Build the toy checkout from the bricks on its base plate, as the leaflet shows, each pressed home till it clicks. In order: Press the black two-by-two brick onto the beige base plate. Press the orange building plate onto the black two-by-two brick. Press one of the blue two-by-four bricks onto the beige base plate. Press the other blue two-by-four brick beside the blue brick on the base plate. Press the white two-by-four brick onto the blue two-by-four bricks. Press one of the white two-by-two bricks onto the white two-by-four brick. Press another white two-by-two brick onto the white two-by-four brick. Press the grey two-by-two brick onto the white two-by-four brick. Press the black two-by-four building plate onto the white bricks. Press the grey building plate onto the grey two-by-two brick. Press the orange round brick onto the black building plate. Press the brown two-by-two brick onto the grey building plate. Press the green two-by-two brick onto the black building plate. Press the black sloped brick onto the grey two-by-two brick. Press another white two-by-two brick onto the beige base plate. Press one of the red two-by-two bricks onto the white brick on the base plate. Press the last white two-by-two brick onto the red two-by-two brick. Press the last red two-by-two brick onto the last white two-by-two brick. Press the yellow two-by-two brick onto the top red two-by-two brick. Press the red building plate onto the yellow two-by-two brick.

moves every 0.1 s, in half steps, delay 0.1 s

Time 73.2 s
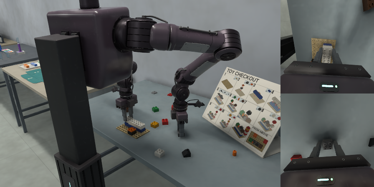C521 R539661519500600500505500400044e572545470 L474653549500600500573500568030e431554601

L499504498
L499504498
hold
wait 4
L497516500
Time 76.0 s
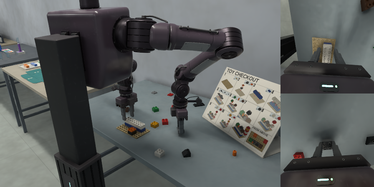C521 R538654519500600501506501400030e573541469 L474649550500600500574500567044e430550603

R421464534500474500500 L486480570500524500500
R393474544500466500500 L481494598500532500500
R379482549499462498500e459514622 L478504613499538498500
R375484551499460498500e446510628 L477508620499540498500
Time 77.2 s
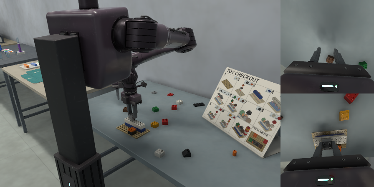C521 R480647544500600500568500427030e543548520 L463651621500600499600500493044e406535607

L485508600502538499500e530508501
L486506585503534500500e528520499
L488504560501524502500
L491502539500514500500
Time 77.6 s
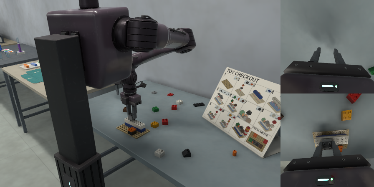C521 R480647544500600500568501427030e543548520 L460653642500600500594500466044e411538607

L497500518
L500498503
hold
hold
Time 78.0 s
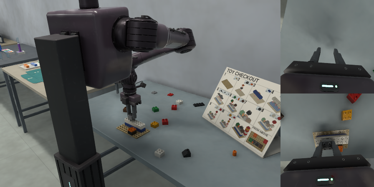C521 R480647544500600500568501427030e543548520 L459653646500600499592500462044e412538607

hold
hold
R502500496 L500498494
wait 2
R502498496
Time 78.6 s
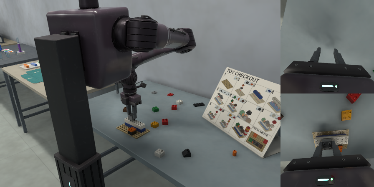C521 R480647544500600500568501427030e543548519 L459653646500600500593500462044e412538607

hold
hold
hold
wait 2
R499506498
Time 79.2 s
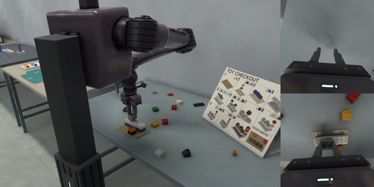C521 R480647544500600500568501427030e543548519 L459653646500600500593500462044e412538607

R496512498
R497510497499500498500
R500504497
R500502497
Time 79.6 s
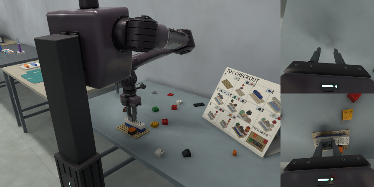C521 R480649544500600500568500427030e542549520 L459653646500600500593500462044e412538607

R500504497
hold
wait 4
R500516497
R500526497
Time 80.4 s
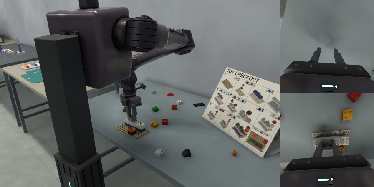C521 R480649544500600500568500427030e542549520 L459653646500600500593500462044e412538607

R500522497
R500520497
R500512497 L500500500500502500500
R500502497
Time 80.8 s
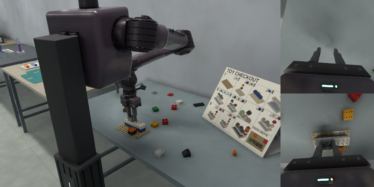C521 R480650544500600500568500427030e542550520 L459653646500600500592500462044e413538607

R500500497 L500496497
hold
hold
hold
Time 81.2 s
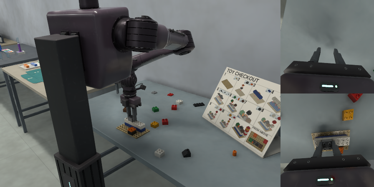C521 R480650544500600500568500427030e542550520 L459654646500600500592500461044e412538607

R500500494500500500514
hold
R500500497
hold
hold
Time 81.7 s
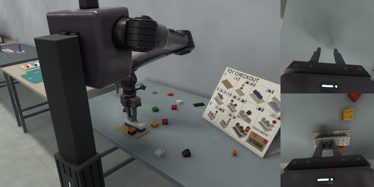C521 R480650544500600500568500427031e542550520 L459653646500600500592500461044e412538607

hold
R500496497
R500476497
R503456497
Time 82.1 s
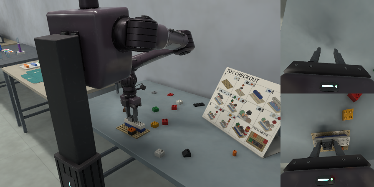C521 R480650544500600500568500427044e542550520 L459653646500600500592500461044e412538607

R514454501
R534462503500502500500
R566474509500504500500
R594488514500506500500
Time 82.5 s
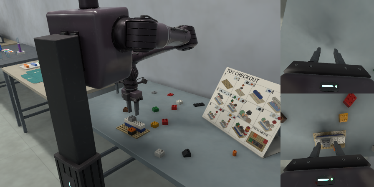C521 R485640545500600500567500426044e549543516 L459653646500600500592500461044e412538607

R609498517501508502500
R618502518500508500500e551478446
R619506516500506500500e541474452
R616506519502506499500e533480456
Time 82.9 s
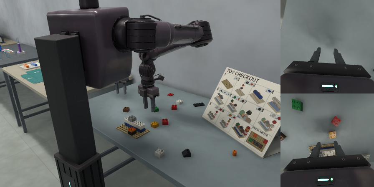C521 R507640548500600500564500423044e558539506 L459653646500600500592500461044e412538607

R616506519502508499500
R615506517500508500500
R602506515500508500500
R586506511500506500500
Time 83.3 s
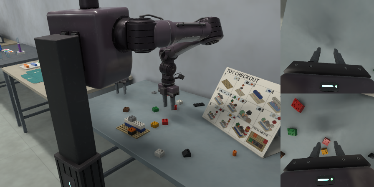C521 R535642554500600500559500419044e565536496 L459653646500600500592500461044e412538607

R563504506502504499500
R541500505502502499500
R520498502
hold
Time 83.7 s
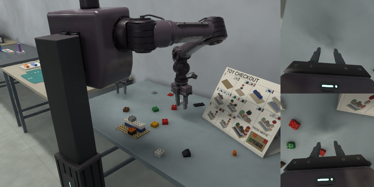C521 R547643555500600500557500418044e566536494 L459653646500600500592500461044e412538607

hold
hold
hold
R500500497 B502501498
B509506493
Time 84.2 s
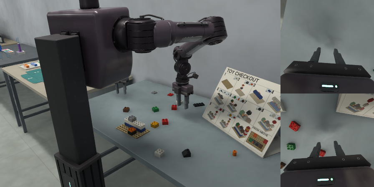C521 R548643556500600500557500418044e567536494 L459653646500600500592500461044e412538608

B518513487
B527520480
B534524475
B539528472
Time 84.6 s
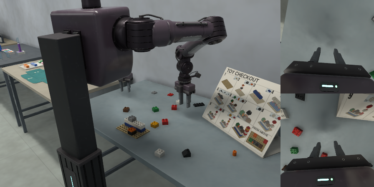C521 R553643563500600500552500414044e568536501 L470653658500600500590500456044e421538623

B540529471
B539527471
B535524473
B529521478
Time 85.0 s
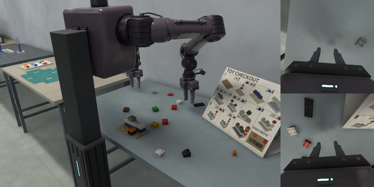C521 R562643575500600500544500410044e571536510 L487654677500600499586499448044e435538645

B522516483
B513510490
hold
hold
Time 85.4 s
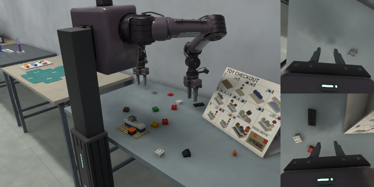C521 R565643579500600500541500409044e572536514 L494654683500600499584500445044e440538654

hold
hold
hold
hold
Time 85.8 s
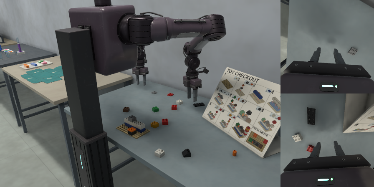C521 R565642577500600500541500409044e572536514 L493653682500600500584500445044e440538653

hold
hold
hold
hold
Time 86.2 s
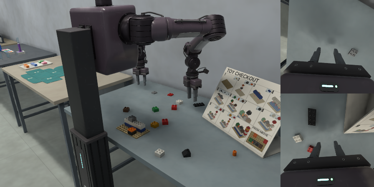C521 R565643578500600500541500409044e572536514 L494653683500600499584500445044e440538653

R511504516500504500500
R527510540500508500500
R541518560500512500500
R547524570500518500500
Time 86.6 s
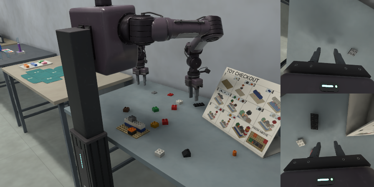C521 R569644584500600500537500407044e571537518 L494653683500600500584500445044e441538653

R544524567500520500500
R538524557500520500500
R526524536502514499500
R514520520502508499500
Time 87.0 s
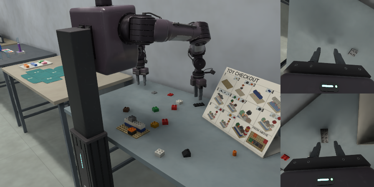C521 R578650599499600499523499403044e562544534 L494654683500600500584500445044e440538653

R507512505502504499500
hold
R500498494
hold
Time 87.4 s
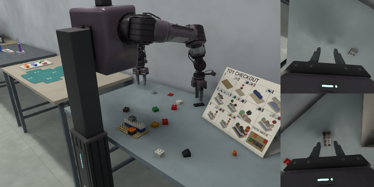C521 R580653600500600500521500402044e558547538 L494653683500600500584500445044e440538653

hold
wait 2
R498498494
hold
hold
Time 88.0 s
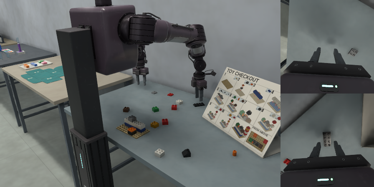C521 R580653600500600500521500402044e558547538 L494653683500600500584500445044e440538653

hold
R499518496500504500500
R499538496500506500500
R499540496
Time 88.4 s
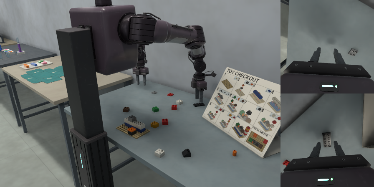C521 R580656600500600500519500402044e558548539 L494653683500600500584500445044e440538653

R499532496
R498520494
R498508494
hold
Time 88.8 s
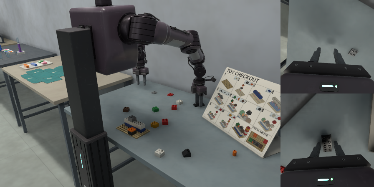C521 R580662601500600500518500402044e553554542 L494653683500600500584500445044e440538653

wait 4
R498496494
hold
hold
hold
R498498494500502500460
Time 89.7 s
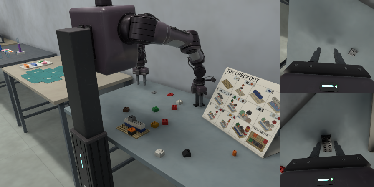C521 R580662600500600500518500402044e553554541 L494653683500600500584500445044e440538653

R498498494500502500460
R496496495500500500460
hold
R498498494502500499460
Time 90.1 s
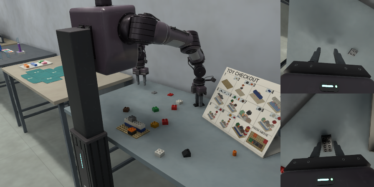C521 R580662601500600500518500402031e553554542 L494653683500600500584500445044e440538653

R498498494502500499490
R498486494501500502490 L499496498
R498464494501500502490 L500496503500502500500
R492450488500502500500 L500494503
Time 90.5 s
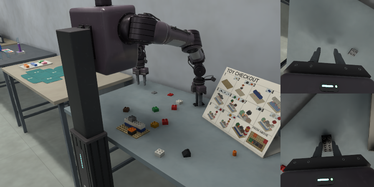C521 R580659601500600501518501402031e556551539 L494653683500600500583500445044e441538653

R477450480500506500500
R457458465500512500500
R430466449498518501500e537478448
R411474439498522501500e531488447
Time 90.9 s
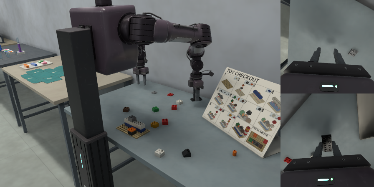C521 R571650594500600500509500400031e565545528 L494653684500600499583500445044e441538653

R402480431498524501500e525498447
R399484431501526502500e519504452
R399486431500528500500
R399486431498528501500
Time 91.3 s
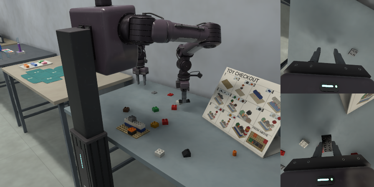C521 R552646581501600501492501400031e570544518 L494653684500600499583499445044e441538653

R398488430498526501500
R399486431500526500500
R400486433500528500500e500504500
R406488436500526503500e496492517
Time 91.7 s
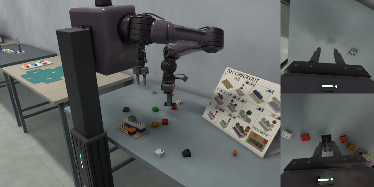C521 R529643567501600501471501404031e571548512 L494653684500600499583499445044e441538653

R419488446500524503500e494494521
R438490456498520501500e492490528
R456494467500514500500e492492525
R475496480500508500500e495496515
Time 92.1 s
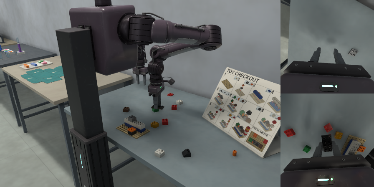C521 R512641555500600501455501411031e570546517 L494653684500600499583499445044e441538653

R488498489e498500504
hold
R500500497
hold
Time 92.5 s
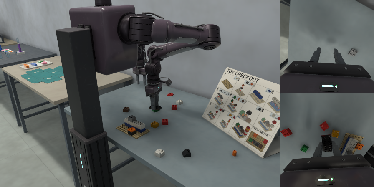C521 R511641554500600500454500411031e569546518 L494653684500600499583500445044e441538653

hold
hold
R501500502
R501502502
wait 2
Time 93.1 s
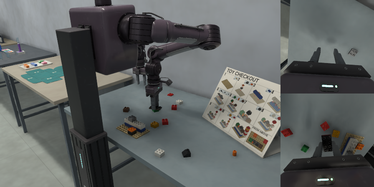C521 R511641555500600500454500411031e569546518 L494653684500600499583499445044e441538653

hold
B498501497
B493505485
B485512468
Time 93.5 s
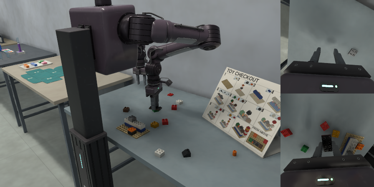C521 R511641554500600500453500412031e569546518 L494653683500600499583500444044e441538653

B478518453
B473522443
B470524437
B470524436
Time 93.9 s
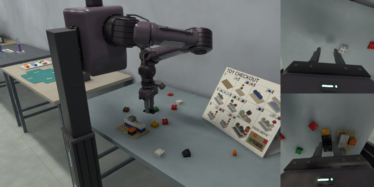C521 R501641545500600500440500420031e556546502 L505653675500600499574499432044e446537654

B473522442
B479518452
B485512466
B493506484
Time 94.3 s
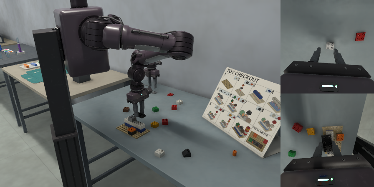C521 R489641536500600500428500431031e534546484 L514653664500600499561499421044e454538652

hold
hold
L500498497502500499500
hold
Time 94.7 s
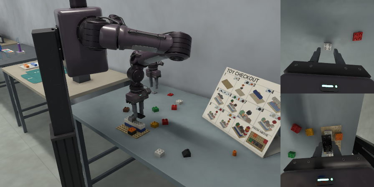C521 R489641536500600500427500432031e531546481 L516653663500600500560500420044e456538652

hold
L494496500500500500500
hold
hold
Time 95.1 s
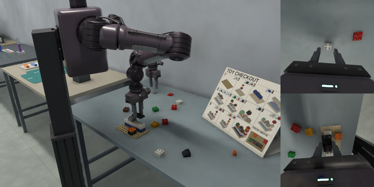C521 R488641536500600500427500432031e531546482 L515653663500600500560500420044e455538652

R500508494 L500498494
R498516491 L499498493
R496512493
hold
